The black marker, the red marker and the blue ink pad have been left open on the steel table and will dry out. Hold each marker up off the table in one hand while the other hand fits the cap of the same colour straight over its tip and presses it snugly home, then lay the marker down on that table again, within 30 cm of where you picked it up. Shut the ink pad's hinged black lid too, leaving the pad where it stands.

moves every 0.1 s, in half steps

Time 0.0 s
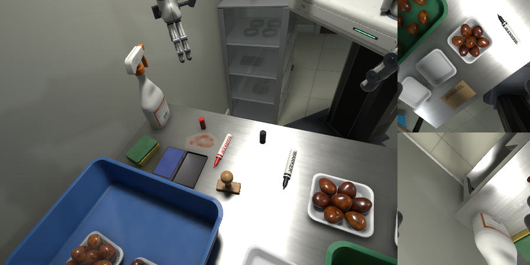C548 R471585422500600500532500405126t500425646i512574647m488574647e493528432 L560558296500600500468501595126t500575645i512426647m488426647e573506316

R502498501t500501500i500499500m500499500 L502498501t500499500i500501500m500501500
R508500493500496500500t500509500i500491500m500491500 L499504506500510500500t500491500i500509500m500509500
R518506482499490502500t500512500i500488500m500488500 L495514513500524500500t500488500i500512500m500512500
R524512474496486503500t500511500i500489500m500489500 L492524516499536502500t500489500i500511500m500511500
R526514471496484503500t500508499i500490499m500490499 L491526518499538502500t500492500i500511500m500511500
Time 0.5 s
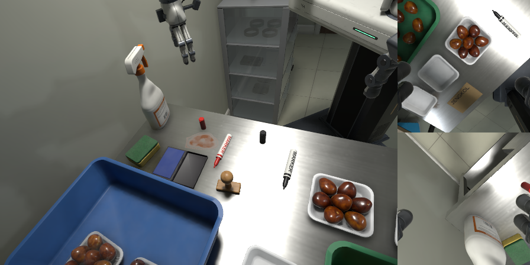C548 R474587418499600499538499408106t500437646i512561647m488561647e496529430 L559562298500600499486501599107t500563646i512438647m488438647e572509318

R525512468497484501500t500507500i500489500m500489500 L493526519499538502500t500493500i500511500m500511500
R526514466499486502500t500506500i500489500m500489500 L493526519500538500500t500494500i500511500m500511500
R528516467498486504500t500506500i500488500m500488500 L492528520500540500500t500494500i500511500m500511500
R529516465496484503500t500507500i500489500m500489500 L490530520500540500500t500494500i500511500m500511500
R530514464497484501500t500508500i500489500m500489500 L492530520501538503500t500493500i500511500m500511500
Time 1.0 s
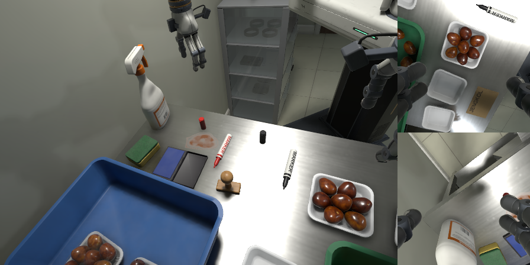C548 R481591409497600497551499414080t500447646i512544647m488544647e503533424 L556570303500600499521501598082t500554646i512455647m488455647e571515322

R531516462497486501500t500508500i500488500m500488500 L490530520501538503500t500492500i500511500m500511500
R531516462496486503500t500509500i500488500m500488500 L491530522500538500500t500491500i500512500m500512500
R531516462496486503500t500509500i500488500m500488500 L489530521500538500500t500491500i500512500m500512500
R532516460499486502500t500509500i500489500m500489500 L489532521499538502500t500491500i500511500m500511500
R533518458499486502500t500510500i500495500m500495500 L490534524499538502500t500491500i500506500m500506500
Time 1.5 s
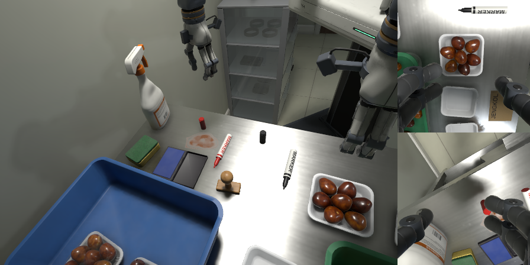C548 R488596398496600495561499421051t500460646i512528647m488528647e510537416 L553579308499600500552501585053t500541646i512471647m488471647e569523326

R534518459497486501500t500512500i500496500m500496500 L490534524500538500500t500489500i500504500m500504500
R535516457496486503500t500512500i500498500m500498500 L487534525500538500500t500488500
R535516457496486503500t500503499i500495499m500495499 L487534525500538500500t500497499i500505499m500505499
R536516456497486501500t500510497i500490497m500490497 L487536525500538500500t500490497i500510498m500510498
R537516454497486501500t500504499i500497499m500497499 L486536527500538500500t500495499i500503499m500503499
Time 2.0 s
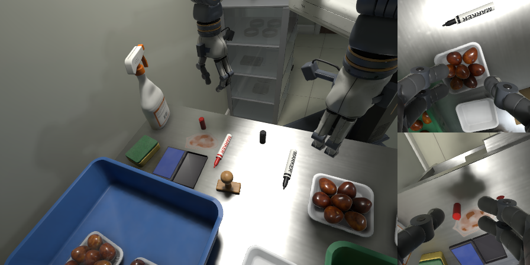C548 R497601386495600493571498429030t500473644i512521645m488521645e518542408 L549589314499600501578500562032t500528645i512479646m488479646e567531332

R537516454499486502500t500511498i500495499m500495499 L486538527499538502500t500497500i500497500m500497500
R539516455499486502500t500499501i500505501m500505501 L486538527499540502500
R539514455497486501500i500505501m500505501 L485538526500540500500i500496501m500496501
R539514455497486501500 L484538528500538500500
R539514455497488501500 L484538528500538500500
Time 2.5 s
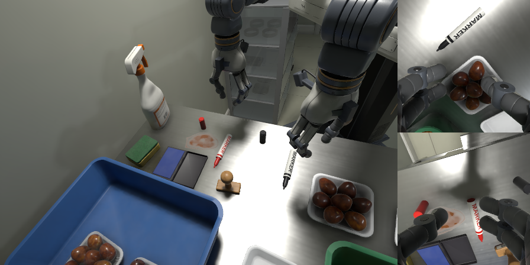C548 R507606374495599491579498439033t500475645i512524646m488524646e526546398 L545599320499600501595500532036t500527645i512474647m488474647e563540337

R538514457496488503500 L484536528500538500500
R538512457496488503500 L485538526500538500500
R539512459499486502500 L484538528499538502500
R536512460499488502500 L485536526499538502500
R534512464497488501500 L485534524500538500500
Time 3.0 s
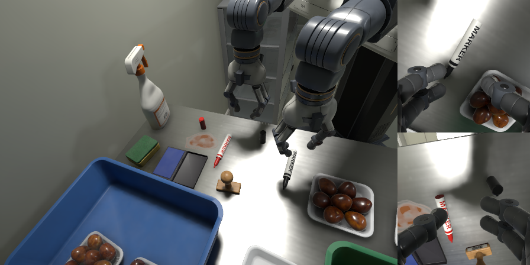C548 R516610362494599489585499448033t500474645i512525646m488525646e534549390 L540610327500600500600500498036t500527645i512474647m488474647e560548343

R531512466497488501500 L486534522500538500500
R529512470499488502500 L487532520500538500500
R525512473499488502500 L488530519500538500500
R522512480499490502500 L493526514500538500500
R515514488497490501500 L495522511500538500500
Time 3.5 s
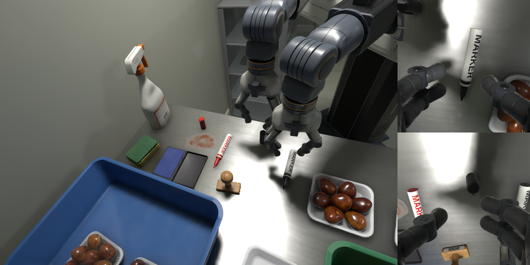C548 R522614355494599488590500457033t500474645i512525646m488525646e540552384 L538618331501600501593500464036t500527645i512474647m488474647e557555346

R509510496498492499500 L496514507500530500500
R503502499500496500500
L501500503
hold
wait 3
R501494503 L503494504
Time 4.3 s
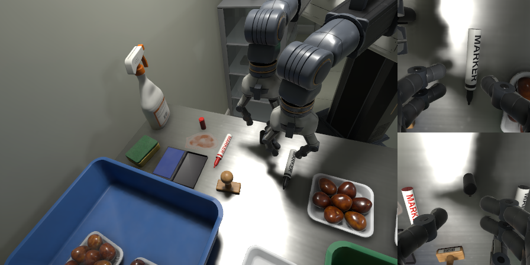C548 R523615355495599487591500459033t500474645i512525646m488525646e540554383 L537620331501600501589500455036t500527645i512474647m488474647e556557347

hold
hold
hold
R512526506 L515526501
R521552511 L526554502499498502500
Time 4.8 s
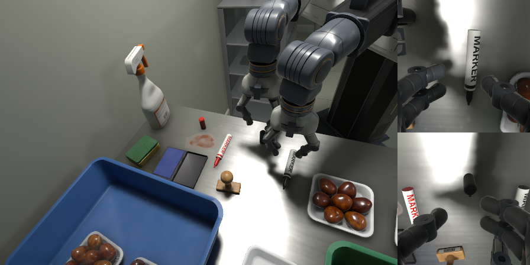C548 R523616355495599487591500459033t500474645i512525646m488525646e541555384 L538621332501600501589500455036t500527645i512474647m488474647e557558347

R518560509 L523562503
R506550505t500503500i500497500m500497500 L510550503t500497500i500504500m500504500
R501536503i500498500m500498500 L502534501t500496500i500505500m500505500
R501520503t500510497i500492498m500492498 L500520500t500496500
R502508501t500502500i500499500m500499500 L500508500t500495499i500505499m500505499
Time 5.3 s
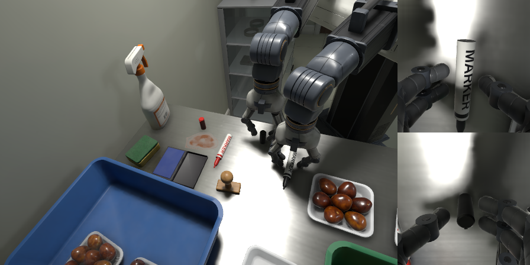C548 R525628356495599487591500459027t500478645i512522646m488522646e543565385 L541634332500600500590500456029t500523645i512478647m488478647e560568347

Rt500509497i500493498m500493498 Lt500499501i500501500m500501500
Rt500497502i500501501m500501501 L502500501t500496499i500504499m500504499
Rt500503500i500498500m500498500 Lt500492497i500507498m500508498
Rt500498502i500500501m500500501 Lt500484494i500514496m500514496
Rt500503501i500497501m500497501 Lt500479491i500517494m500517494
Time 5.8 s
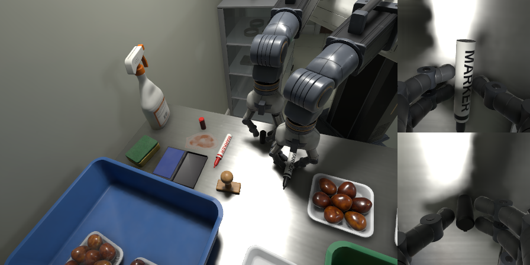C548 R525629356495599487591500459019t500482644i512519646m488519646e543565384 L541634332500600500590500456014t500516643i512484645m488485645e560568347

hold
Rt500504501i500496501m500496501 Lt500482492i500515494m500515494
Rt500505500i500495500m500495500 Lm500516494
Rt500505500i500495500m500495500 Li500516494
Ri500494500m500494500
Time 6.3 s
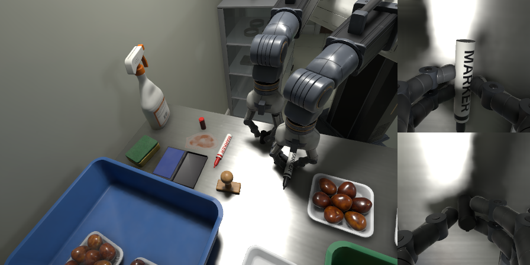C548 R525628356495599487591500459011t500486646i512514647m488514647e543565384 L541634332500600500590500456012t500514643i512485645m488485645e560568347

Rt500508496i500494497m500494497
Rt500517491i500488494m500488494
Rt500521489i500486493m500486493
Ri500485494
Rt500521489i500483492m500485493
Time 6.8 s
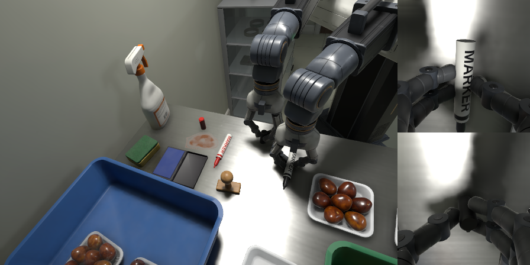C548 R525628356495599487591500459006t500489644i512513646m488512646e543565384 L541634332500600500590500456012t500514643i512486645m488485645e560568347

Rm500484493
Ri500482492
R498492504498500499500 L501496503497500501500
R491474509495506493500 L495488504487504504500
R480452517489510486500 L489482508475508510500
R468436527489512483500 L478476511467510512500
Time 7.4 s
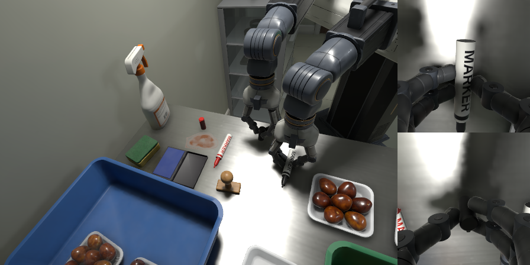C548 R524624357499599484590494456006t500489644i512513646m488512646e539561387 L539632332497600492589499454012t500514643i512486645m488486645e561567352

R458428534489512483500 L469476516466512514500
R449426539490512484500 L460476522465512516500
R442426542492512485500 L454476528463512515500
R440426543491510486500 L449476534463512515500
R439428545493510487500 L447474538465512516500
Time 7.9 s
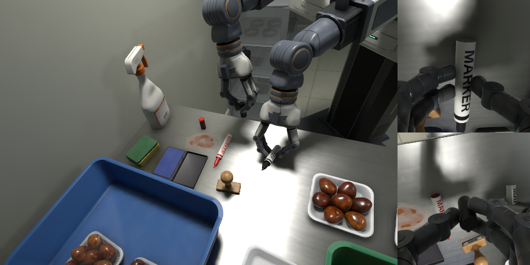C548 R510606367510596475583478448006t500489644i512513646m488512646e522547400 L528627337483591462584494446012t500514643i512486645m488486645e561566371

R440430543492508489500 L447474542466512514500
R444434539494508490500 L447474547466512514500
R448438536494506490500 L447474551465512516500
R450442533496506491500 L448472554465512516500
R453448530496506491500 L449472555465514516500
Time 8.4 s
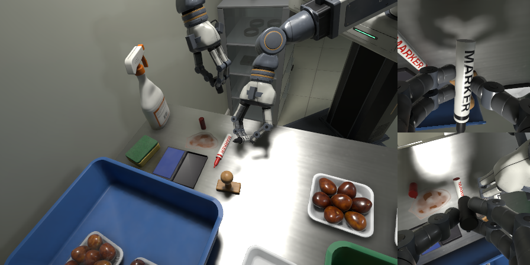C548 R496589376517593468576467445006t500489644i512513646m488512646e506535410 L514620348467572440579486440012t500514643i512486645m488486645e558570391

R459452526497506492500 L451472556466514514500
R465458520496506494500 L456472556466512514500
R469462516496504494500 L460474556465512516500
R475468514498504495500 L464474553465514516500
R478472511498504495500 L467476551465514516500
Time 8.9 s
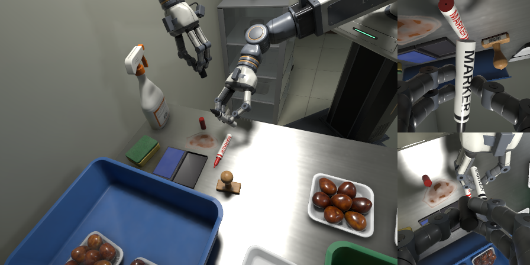C548 R487579382522591465572461442006t500489644i512513646m488512646e495528416 L501613362451546426574477437012t500514643i512486645m488486645e555577408

R485478508497504496500 L472476546465512516500
R488484505497502496500 L478480543465512516500
R492488503499502497500 L482482536466514514500
R495492502500502496500 L485484528466514514500
R498498499 L489486521465512516500
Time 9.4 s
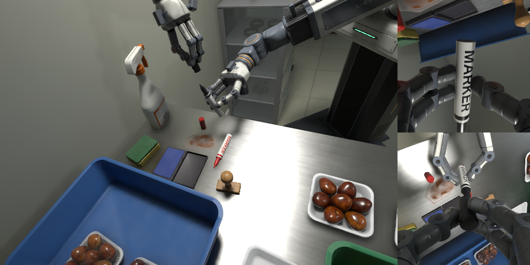C548 R483576383524590463569458441006t500489644i512513646m488512646e491525417 L495607373438516423570467437012t500514643i512486645m488486645e556587417

R501502498499502497500 L495490513468512515500
L499494506479508510500
hold
hold
L502498501
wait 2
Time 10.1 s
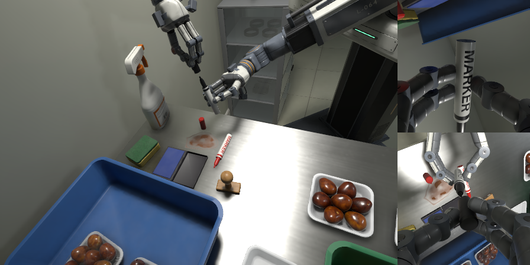C548 R483576382525589463567456440006t500489644i512513646m488512646e490526417 L494606375433500425569462439012t500514643i512486645m488486645e557594418

L503498499
R504498500
hold
L503496499
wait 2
R499502502502498496500 L500498500
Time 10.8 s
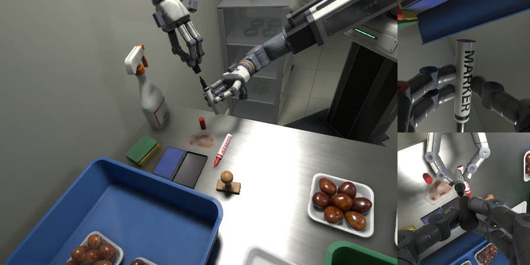C548 R484576382525589463567456440006t500489644i512513646m488512646e490526417 L494606374433500425569462439012t500514643i512486645m488486645e557594418

R496508503504498493500
R497512501503498495500
R503514499
R508512497
R506512496
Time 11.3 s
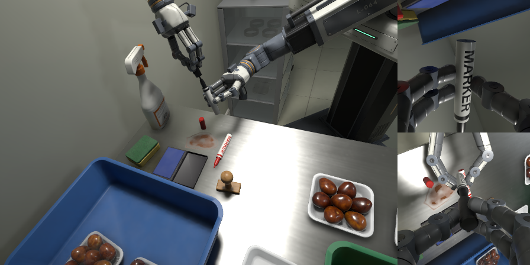C548 R483580382528589465567455441006t500489644i512513646m488512646e488529416 L494606374433500425569462439012t500514643i512486645m488486645e557594418

R505508498
R504506497
hold
R503498499
hold
hold
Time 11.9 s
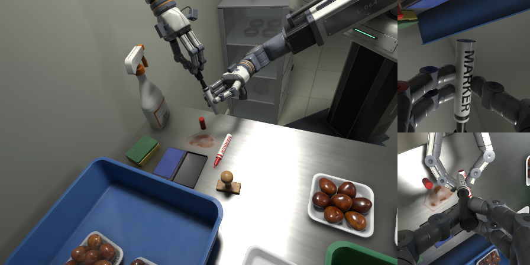C548 R484582382528589465567455441006t500489644i512513646m488512646e489531415 L494606374433500425569462439012t500514643i512486645m488486645e557594418

R502498501
hold
R503500499
R504502500
R505504498
R505504498
R504504497i500481491
